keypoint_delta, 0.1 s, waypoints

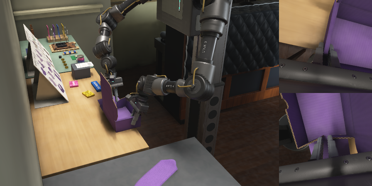R -146 806 1403, 12 94 -30, -92 -1 -40, 13. L -42 830 1224, -35 93 -15, -40 0 91, 13. Base. Camera 1650, 0 48 88, 100 1 0

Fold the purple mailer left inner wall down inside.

R499510501506501507498502503 L499516498505500494499500506
